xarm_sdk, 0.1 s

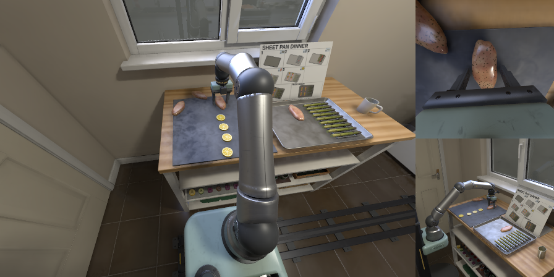R 675 -35 23, -1 -1 -100, 6 -100 0, 70. Base. Head -8 51. Camera 8 139 518, 63 -9 -77, -15 -99 0
arm.set_servo_cartesian([675.1, -34.8, 22.5, 179.7, 0.4, 3.4])
arm.set_gripper_position(541)
base.move(0.0, 0.0, 0.0)
head.move(-8.4, 50.7)

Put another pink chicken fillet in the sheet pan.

arm.set_servo_cartesian([675.1, -34.7, 22.6, 179.7, 0.4, 3.4])
arm.set_gripper_position(526)
base.move(0.0, -0.2, 0.0)
